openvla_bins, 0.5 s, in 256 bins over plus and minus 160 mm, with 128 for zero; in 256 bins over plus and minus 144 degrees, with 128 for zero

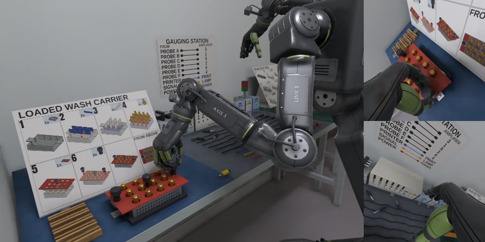R 308 -295 1030, 6 96 28, -39 -24 89, 96, tips 15 -12 123, 21 106 124, 4 106 125, -13 107 122, -28 104 102. L -29 128 684, 22 91 35, 87 -35 35, 22, tips 16 -28 124, 24 -65 126, 6 -65 126, -10 -40 64, -21 -39 58. Base. Camera 394, -6 -96 -29

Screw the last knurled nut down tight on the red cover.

128 128 128 128 128 128 255 128 128 128 128 128 128 128 128 128 128 128 128 128 128 128 128 128 128 132 178 143 16 128 123 126 127 131 126 128 130 127 128 128 125 127 127 126 128 128 128
